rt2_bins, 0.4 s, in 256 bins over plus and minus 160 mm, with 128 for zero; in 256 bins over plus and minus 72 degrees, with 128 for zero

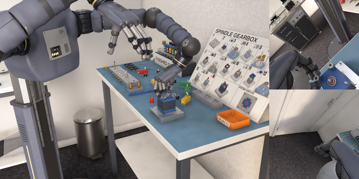R 559 -183 383, 0 0 -100, 100 0 0, 96, tips 15 -12 123, 21 106 124, 4 106 125, -13 107 122, -28 104 102. L 506 162 110, 0 1 -100, 76 65 0, 7, tips 14 -36 124, 24 -58 125, 6 -57 125, -10 -40 61, -21 -40 56. Base. Camera 939 -806 575, -47 80 -38, 87 49 -5

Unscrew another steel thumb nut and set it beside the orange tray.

0 128 128 128 128 128 128 0 128 128 128 128 128 128 128 128 128 128 128 128 128 128 128 128 128 128 128 128 210 255 128 128 128 128 128 128 128 128 128 128 128 126 127 128 126 128 128 128
